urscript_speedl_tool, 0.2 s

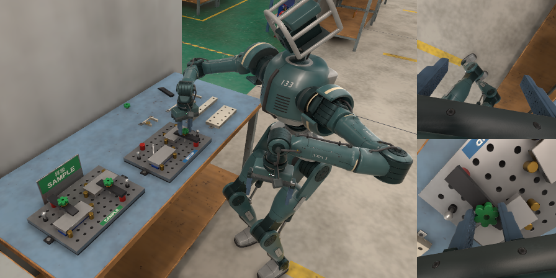R -64 859 1211, 0 100 0, -85 0 -52, 35. L 218 746 723, 0 100 0, -95 0 30, 110. Base. Camera 941, 3 60 80, 100 -5 0

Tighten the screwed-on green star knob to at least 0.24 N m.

speedl(in_tool([0.000, 0.000, 0.000, 0.00, 0.00, 0.32]), a=5) # right
rq_move(198) # right
speedl(in_tool([0.000, 0.000, 0.000, 0.00, 0.00, 0.00]), a=5) # left
rq_move(0) # left
set_base([0.000, 0.000, 0.00])
